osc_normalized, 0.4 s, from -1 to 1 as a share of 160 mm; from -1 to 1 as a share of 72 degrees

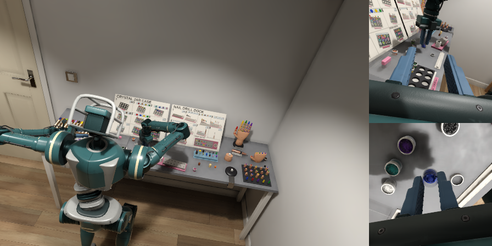R 438 -174 63, 0 0 -100, -70 -71 0, 22. L 341 197 187, 25 -97 0, -97 -25 1, 44. Base. Camera -843 -384 1369, 78 -2 -63, 10 -98 16

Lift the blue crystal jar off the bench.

[-0.098, 0.386, 0.375, 0.002, -0.003, 0.232, 1.00, 0.149, -0.571, 0.004, -0.001, 0.000, 0.005, 0.21, 0.000, 0.000, 0.000]
